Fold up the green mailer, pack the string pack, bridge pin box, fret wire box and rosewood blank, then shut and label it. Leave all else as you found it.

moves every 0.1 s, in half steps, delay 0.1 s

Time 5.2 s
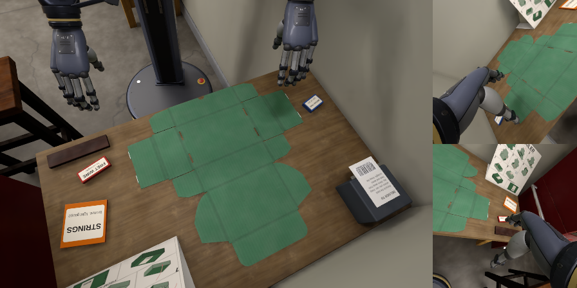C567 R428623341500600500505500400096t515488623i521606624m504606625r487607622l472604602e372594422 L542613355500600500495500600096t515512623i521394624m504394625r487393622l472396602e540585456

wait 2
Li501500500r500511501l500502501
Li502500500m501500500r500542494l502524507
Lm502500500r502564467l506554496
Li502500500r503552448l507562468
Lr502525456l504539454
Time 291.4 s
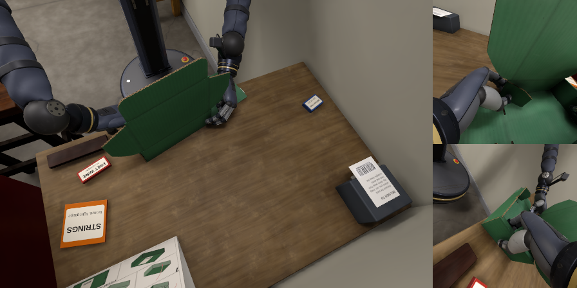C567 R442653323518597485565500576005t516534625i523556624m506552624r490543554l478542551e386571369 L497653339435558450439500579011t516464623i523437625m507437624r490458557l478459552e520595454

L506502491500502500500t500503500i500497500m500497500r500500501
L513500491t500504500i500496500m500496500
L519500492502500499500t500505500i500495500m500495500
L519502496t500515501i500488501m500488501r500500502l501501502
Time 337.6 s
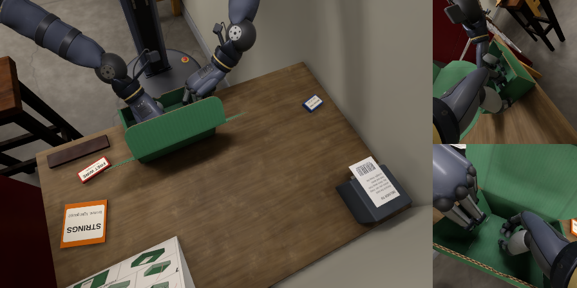C567 R470657332535593513545496411010t516536623i523564625m506559621r490541565l479539558e378573371 L492649347504597475594505535027t515471623i524427625m506430624r490459562l479460555e516554425

Li500504500m500502500
Lt500499500m500502500
Lt500498500m500502500
R502504496500500500500 L502504496i499504499m500502500
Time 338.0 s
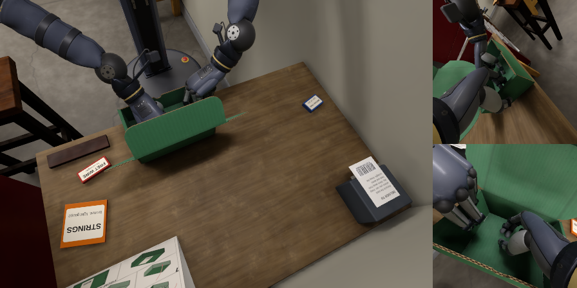C567 R470657332535593513545496411010t516536623i523564625m506559621r490541565l479539558e378573371 L492649347506597476594503534025t515469623i524428625m506431625r490459562l479460555e516554425

Lt500497499i499505499m500503499
L502504499500500500500t500496499i499505499m500504499r500500499
Lt500495499i500505499l500500499
L498502501t501494499m500503499r499499498
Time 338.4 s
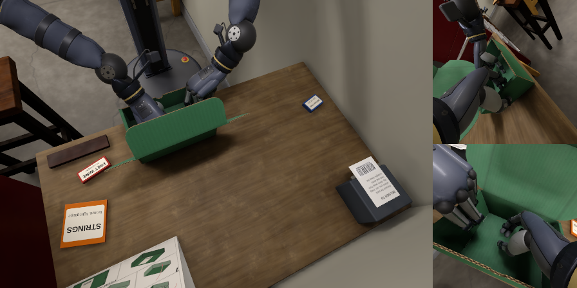C567 R471657332535593513545495411016t516532624i523564625m506560623r490541565l479539558e378573371 L493649346506597476594502534021t515468623i523430625m506433624r490459561l479460555e516554425

Lt501493498i500506499m500504499l500500499
Lt501492498i499506499m500505499r500499498l500500499
Li499506499r500499498l500499498
L497504502502500499500t501492498r500499497
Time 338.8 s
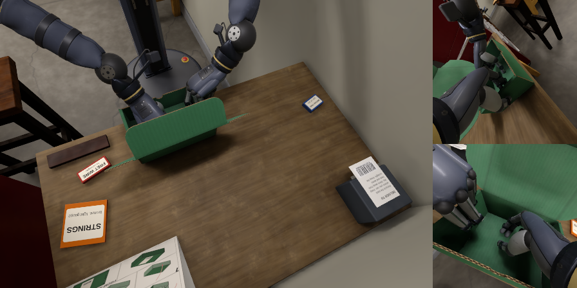C567 R471657332535593513545495411016t516532624i523564625m506560623r490541565l479539558e378573371 L493649346506597476594502534018t515467623i523432625m506435624r490458559l478460554e516554425

L496506505t502491498i500505499l500499498
L495504506502494496500t502489497i500505499m500504499e509492503
L493504507503484498500t503487496i500506499m500505498e515488504
L495504506502482499500t503485495i499507499m499506498r500499499l500500499e515488504
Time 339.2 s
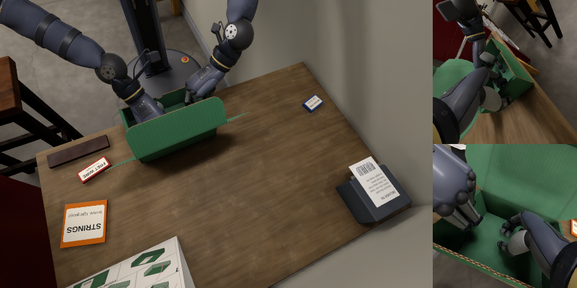C567 R471657332535593513545495411016t516531624i523564625m506561623r490541565l479539558e378573371 L493649347509597477592500538016t514466623i523434625m506436624r490457557l478458552e517553425

L495504503500486500500t504485495
L495504503500492500500t505484495i499507499m499508498
L497504502501496502500i500507498
Lt506483494
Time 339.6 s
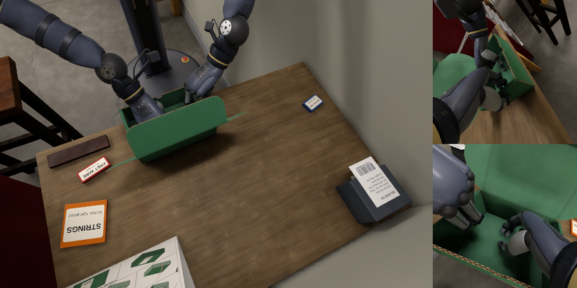C567 R471657332535593513545496411016t516531624i523564625m506561623r490541565l479539558e378573371 L492649348511597478589500546015t513466623i523435625m506436624r490457556l478458551e520551425

hold
hold
R500510500 L497504502499500506500t507479492i499508498m500509497l501500500
R500512500 L498504501497500509500t508473489i498511497m500512495r500501500
R500514500 L498502501495500511500t508472488i498512497m500513495r500501501l501500501e521522517
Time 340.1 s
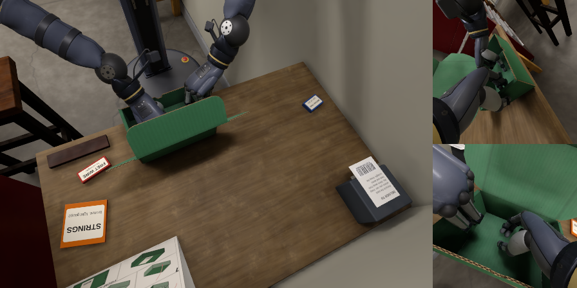C567 R471657332536593513545495411017t516531624i523564625m506561623r490541565l479539558e378573371 L492649348510597478588502547015t513466623i524435625m506436625r490457556l478458551e520551426

L497502502495502511500t508471487i498513496m499514494
R498516501 L497502502497502509500t508470486i498514495m499515493
L496500501498500508500t509469485e514516513
L494500499499500506500
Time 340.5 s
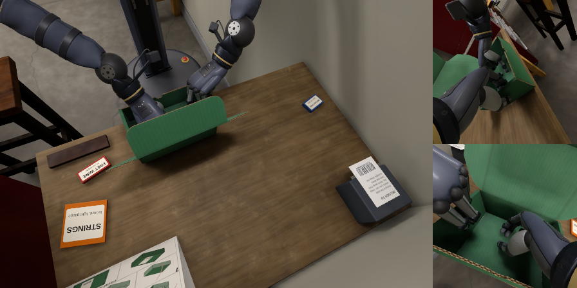C567 R471657332536593513545495411017t516531624i523564625m506560623r490541565l479539558e378572371 L493649348503597474588510546013t513465623i523436625m505437625r490458557l478458552e524555429

Lt510468484i499514495m500516493
L494500499499500503500
Lt510466483i498515494m499517492r500499499l500500499
hold
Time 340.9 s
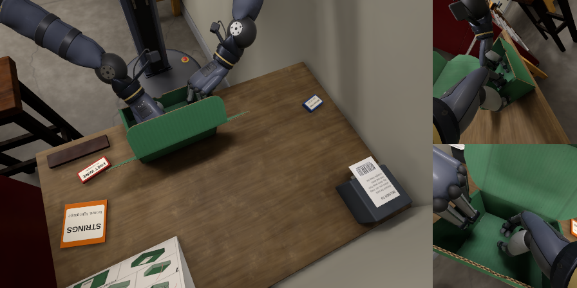C567 R471657332536593513545495411017t516531624i523564625m506561623r490541565l479539558e378572371 L493649348501596473588512546012t514465623i524437625m507437625r490457557l478458552e526557430

hold
hold
hold
hold
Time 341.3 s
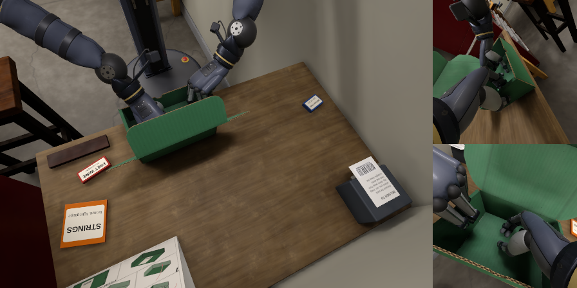C567 R471657332536593513545495411017t516531624i523564625m506561623r490541565l479539558e378573371 L493649348501596473588512546012t513464623i523437624m505437625r490457556l478458551e526557430

hold
Lt511466482
hold
hold
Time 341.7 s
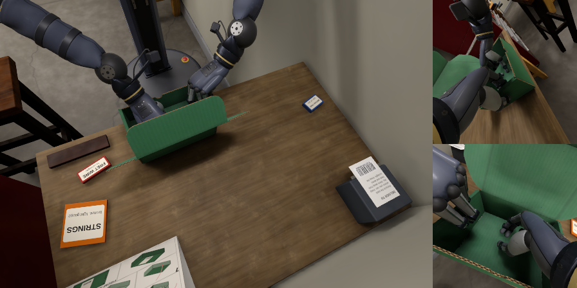C567 R471657332536593513545495411017t516531624i523564625m506561623r490541565l479539558e378573371 L493649348501596473588512546011t513464623i522438624m505438625r490457556l478458551e526557430

hold
hold
Li499510497
Lt508468483i499510497m500514494
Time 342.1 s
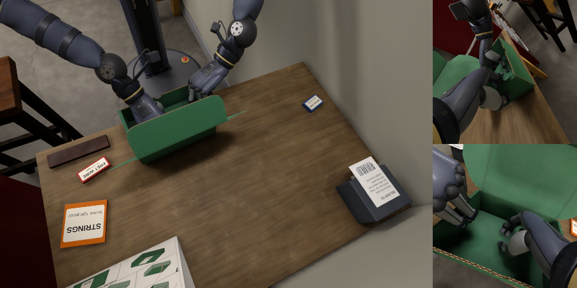C567 R471657332535593513545496411017t516531624i523564625m506561623r490541565l479539558e378572371 L493649348501596473588512546004t515461622i522442623m505442623r490457556l478458551e526557430

L493498497498500504500
L493498497497500509500
R501516502 L493498497496500512500
L493498497495500511500
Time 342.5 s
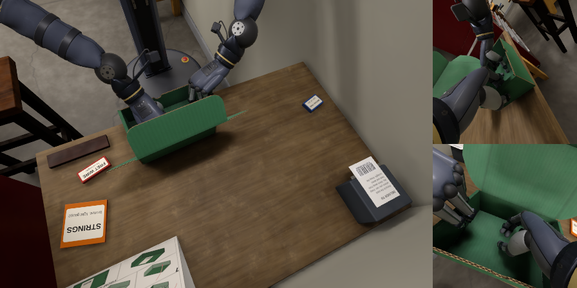C567 R471657332535593513545495411017t516531624i523564625m506561623r490541565l479539558e378572371 L493649348498596472587515546003t515460622i522442624m505442624r490457556l478458551e527558431

L495498496495500511500i499511496m500515492
L495496496497500509500
L493496497497500507500
hold
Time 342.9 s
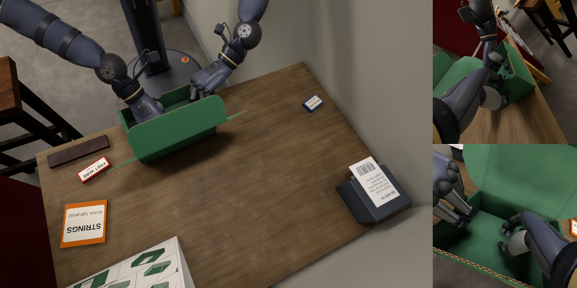C567 R471657332535593513545496411017t516531624i523564625m506561623r490541565l479539558e378572371 L493649348492595469586522546003t515460622i523442624m505441624r490457556l478458551e528562434

L492496496498500504500
hold
hold
hold
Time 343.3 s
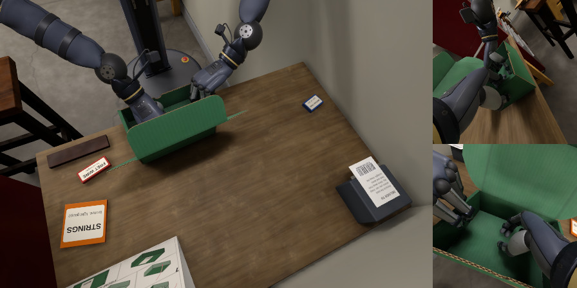C567 R471657332535593513545496411017t516530624i523564625m506561623r490541565l479539558e378572371 L493649348491594468586524545003t515460622i523442624m505441624r490457556l478458551e529563434

L491498497502500496500t507473487i499508497m500513493
L491500497506500491500t507477489i499506498m500512494
L488504496508500487500t507479490i499505498m501510494e489482488
L489506498508498487500t506481492i499504499m501509495
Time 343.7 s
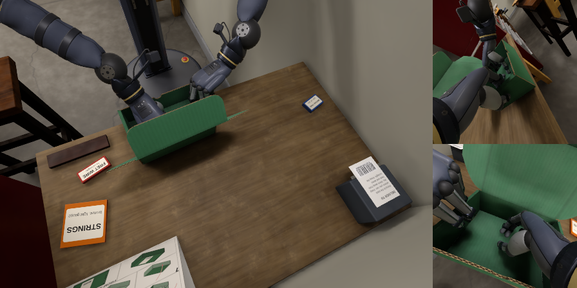C567 R471657332535593513545496411017t516531624i523564625m506561623r490541565l479539558e378572371 L493649348496596471587518546004t515461622i523442624m505441624r490457556l478458551e528561433

L489508498508498487500t506482493i500503499
L489510498508500487500t506483493m499508496
L488512501510500486500t506483493i500503499
L488512501508498487500t506484494i499502499m499507497e480488482
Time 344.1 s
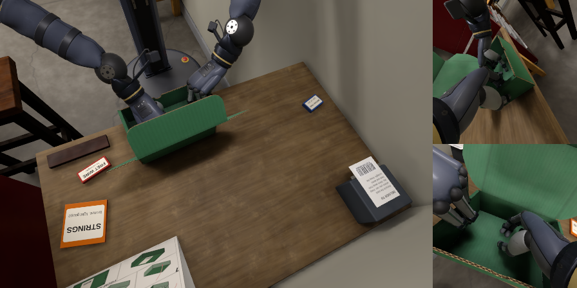C567 R471657332535593513545495411017t516531624i523564625m506561623r490541565l479539558e378573371 L493649348506597476588506548004t515461622i523442624m506442624r490457556l478458551e525556430

L490512500506500491500
Lm500506498
Lt506483493
Li500501500
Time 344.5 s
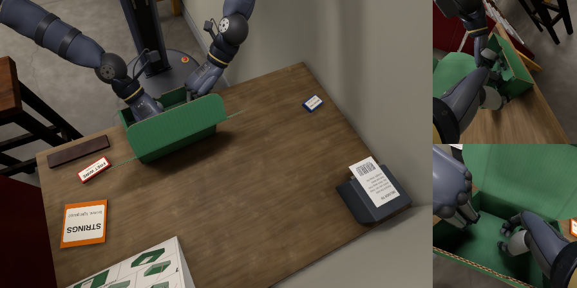C567 R471657332535593513545495411017t516531624i523564625m506561623r490541565l479539558e378573371 L493649348512597478587500548005t515461623i522442624m506442623r490457556l478458551e523553427

R500514500
R500502500 L491510501
R500486500 L491508501
R502464499
R499446498500500500500t499499500m500501501r500500502l500500501 Lt504485494i500503499e502510506
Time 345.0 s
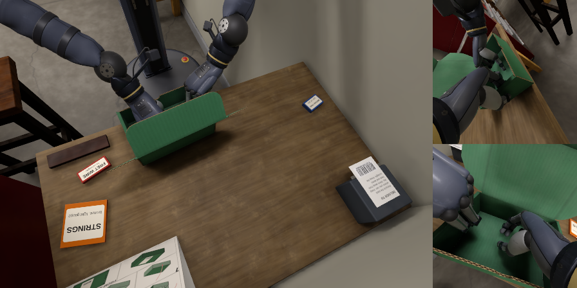C567 R471655332535593513545496411019t516530624i523564625m506564625r490541565l479539558e377572370 L492649348512597479588500548005t516460622i523440624m506441624r490457556l478458551e523553427

R489432498501500504500
R482424498500500507500e475442481
R476426497498500508500t500499500e468442486
R472436498497500509500t500496500i501504500m500504500e469446490
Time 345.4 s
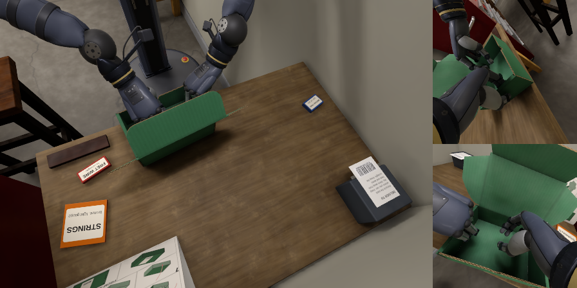C567 R468640332532594512545497411020t515530624i523564625m506565626r490540566l478539559e372562367 L492649348512597479588500548005t516460622i523440624m506441624r490457556l478458551e523554428

R467450498495498511500t500488500i501513500m500512500 L502508503
R464460498494496512500t500485500i500516500m500515500 L507508507
R457468498492494513500i500512500 L514508510e516510513
R452472497490490514500 L525508515t503487495i499505498
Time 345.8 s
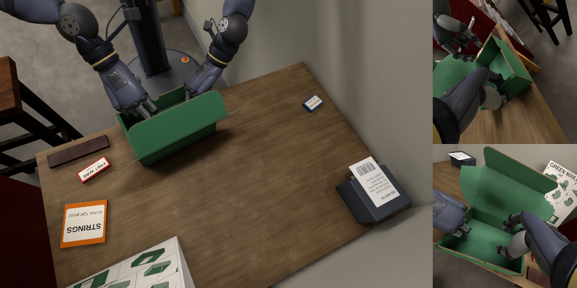C567 R460629331524597508546496412045t515518625i524577625m506577626r490540566l478539559e365553366 L492649349511597479588500548004t516459622i523439625m506440624r490457556l478458551e524554428

R445476494487486516500 L532508519
R441480495484484519500 L538508523e533506526
R435486494482482520500 L544508525500502500500t501489496i500508498
R435492494483480517500 L548508528
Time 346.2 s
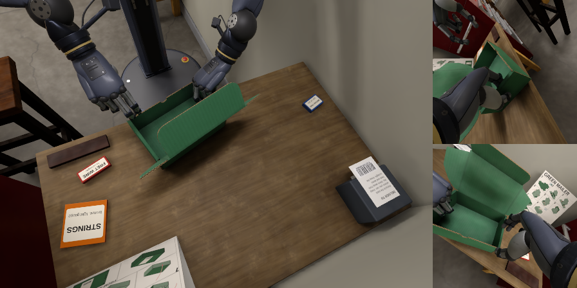C567 R447624330512599499556493418051t515514624i524580625m506580626r490540566l478539559e356547368 L499650353511597478588500548004t518458622i523438625m506441624r490457556l478458551e530554432

R459496497490488510500 L555508530
L558508535
R502502499 L564508536502502499500
R504502499501500502500 L563508534t500488495i499506498m499508497
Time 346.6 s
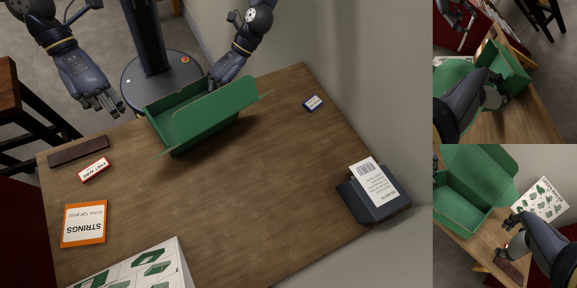C567 R439623329506600493562491422051t515514624i524580625m506580626r490540566l478539559e349544370 L510650359511597478588501547004t517459622i524439625m506441624r490457556l478458551e538555439

L541508525
R500500500
L504506502
hold
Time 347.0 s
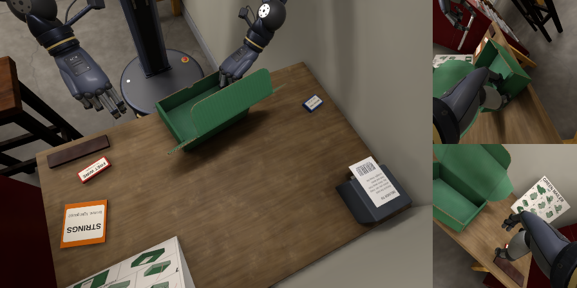C567 R439623329505600494562492422051t515514624i524580625m506580626r490540566l478539559e350544370 L516650363511597478588500547004t516459622i523439625m505441624r490457556l478458551e543554443

hold
hold
R503500498
R503500498
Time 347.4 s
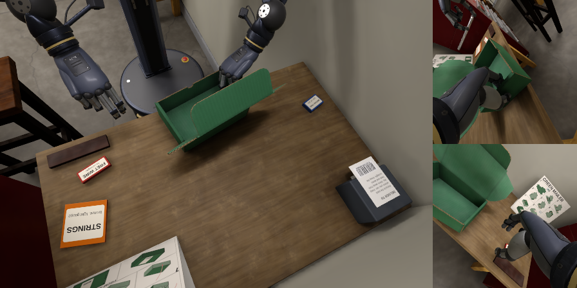C567 R439623329505600494562492422051t515514624i524580625m506580626r490540566l478539559e350544370 L516650363511597478589500547004t517459622i523439625m505441624r490457556l478458551e543554443

hold
hold
hold
Re493514505 Lt499488495m500507497
Re488534511
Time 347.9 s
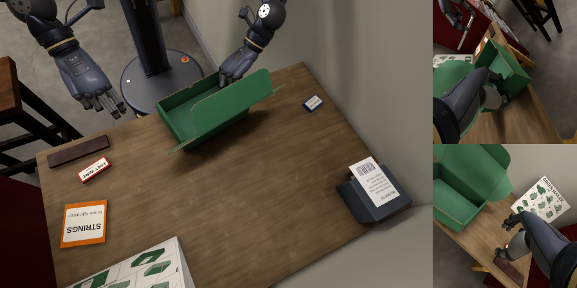C567 R439623329505600494562492422051t515514624i524580625m506580626r490540566l478539559e350544370 L516650363511597478589500547004t516459622i523439625m505441624r490457556l478458551e543554443

Re486544515
Re487544516
Re490544517
Re493546517
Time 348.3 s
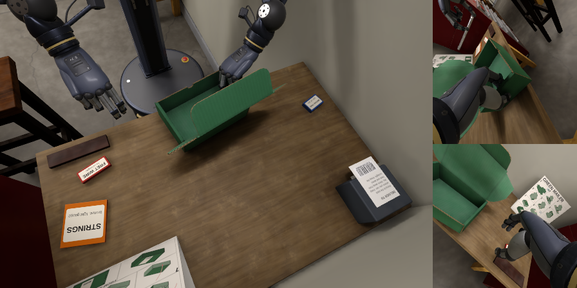C567 R439623329505600494562492422051t515514624i524580625m506580626r490540566l478539559e347552373 L516650363511597478588500547004t516459622i523439625m506441624r490457556l478458551e543554443

Re495548518
Re496548519
Re498548521
Re500548522
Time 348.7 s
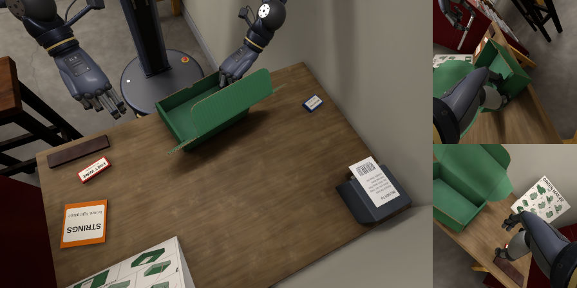C567 R439623329505600494562492422051t515514624i524580625m506580626r490540566l478539559e346562377 L516650363511597478588500547004t516459622i523439625m506441624r490457556l478458551e543554443

Re503550522
Re507552524
Re511554526
Re515556529 Lt498488495
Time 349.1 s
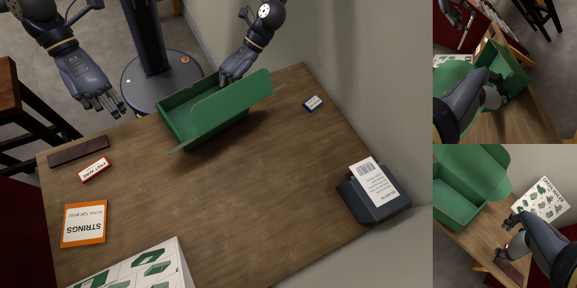C567 R439623329505600494562492422051t515514624i524580625m506580626r490540566l478539559e347573382 L516650363511597478588500547004t516459622i523439625m506441624r490457556l478458551e543554443

Re520558532
R502500499e524558535
Re529558536
Re536560538
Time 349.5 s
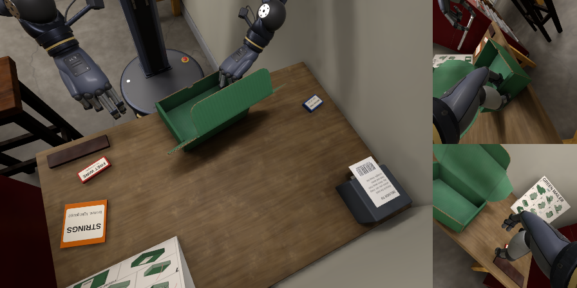C567 R439623329506600494562492422051t515514624i524580625m506580626r490540566l478539559e351586388 L516650363511597478588500547004t516459622i523439625m506441624r490457556l478458551e543554443

Re542560539
R502500499498500501500e548556542
Re556552542
Re561548543
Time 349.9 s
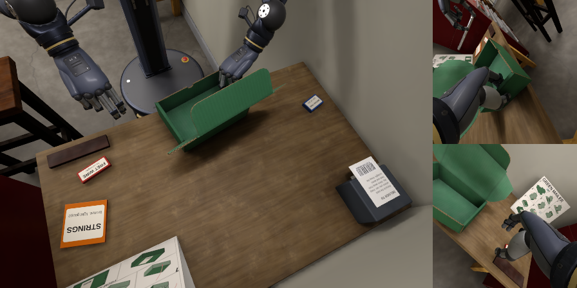C567 R439623329506600493563491422051t515514624i524580625m506580626r490540566l478539559e360598397 L516650363511597478588500547004t516459622i523439625m506441624r490457556l478458551e543554443

R501502502e549536532
Re522516514
hold
hold
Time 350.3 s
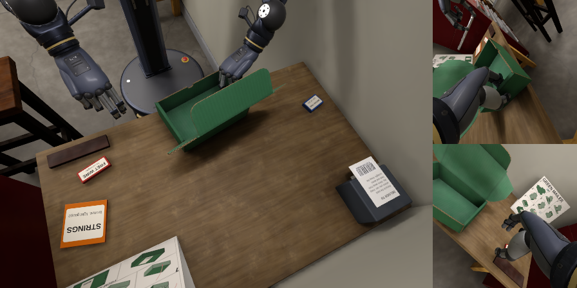C567 R439623329505600493563491422051t515514624i524580625m506580626r490540566l478539559e369606404 L516650363511597478588500547004t516459622i523439625m506441624r490457556l478458551e543554443

hold
Lt497489495 B502500499
B512500493
B527500484
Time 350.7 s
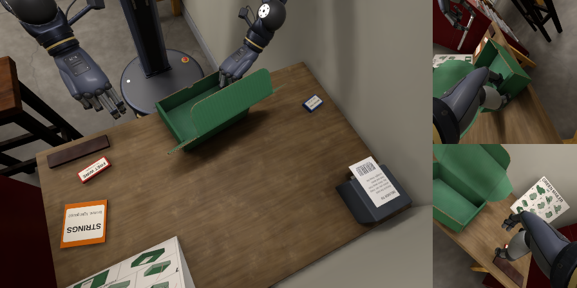C567 R439623329505600493562491422051t515514624i524580625m506580626r490540566l478539559e369606403 L516650363511597478589500546005t516460622i523439625m506441624r490457556l478458551e543554443

B541499475
R501510487 L501508487t498492497i500503499m500505498 B550498469
B554498468
Lt499489496m500506498 B552499471
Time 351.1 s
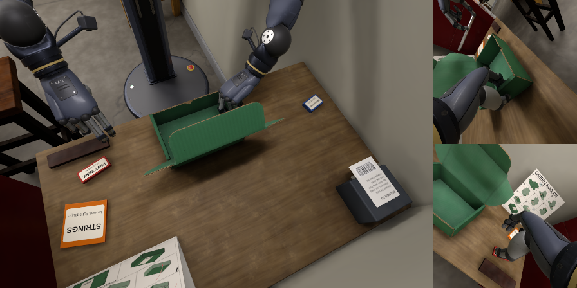C567 R435623311504600493556491418051t515514624i524580625m506580626r490540566l478539559e371606393 L515650339509597478592500539005t514461622i523440624m506441624r490457556l478458551e547554421

Lt499487495i499504499 B545499475
Lt500486495m500507497 B534499479
B519499488
R501498504 L501504504500500500500
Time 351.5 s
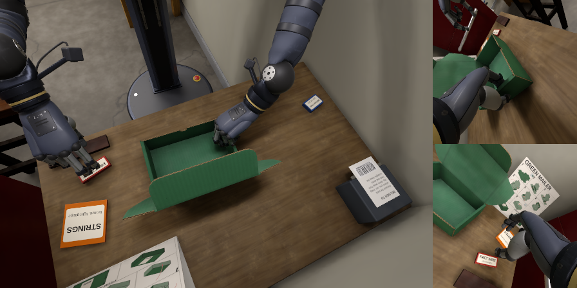C567 R431624295504600493550492414051t515514624i524580625m506580626r490540566l478539559e372606380 L512650317508597477594500533004t514460622i523440624m506441624r490457556l478458551e550554394

hold
hold
hold
hold
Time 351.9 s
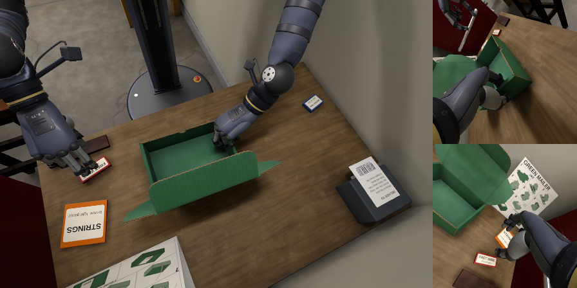C567 R431623295504600492550491414051t515514624i524580625m506580626r490540566l478539559e373606379 L512650317508597477594500533005t514460622i523440625m506440624r490457556l478458551e550555393

L502504499
hold
hold
Rt500498500i500503500m500501500 L500500500 B500500500
